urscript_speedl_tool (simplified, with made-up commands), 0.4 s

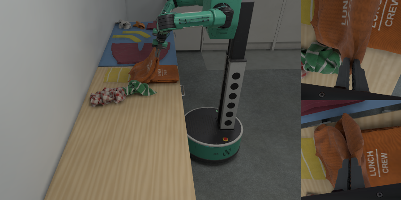R 31 875 2119, -22 97 0, 97 22 -3, 3. L 26 875 1883, -23 97 1, 97 23 -2, 6. Base. Camera 1896, -2 57 82, 100 3 0

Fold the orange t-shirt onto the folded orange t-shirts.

right: speedl(in_tool([0.007, 0.096, 0.037, 0.10, -0.02, 0.01]), a=5)
right: rq_move(254)
left: speedl(in_tool([0.004, 0.099, 0.036, 0.12, 0.00, 0.00]), a=5)
left: rq_move(239)
set_base([0.000, 0.000, 0.000])
